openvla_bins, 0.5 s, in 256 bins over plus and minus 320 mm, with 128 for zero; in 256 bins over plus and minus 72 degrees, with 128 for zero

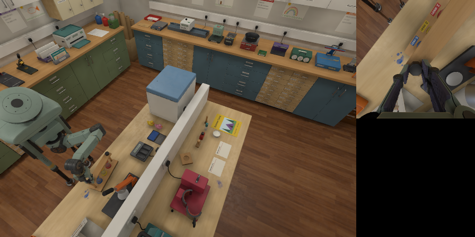R -614 429 1229, -1 64 77, 95 -23 20, 29. Base. Camera 1384, 1 -64 -77

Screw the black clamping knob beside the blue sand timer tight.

128 128 128 128 130 130 94 128 128 128
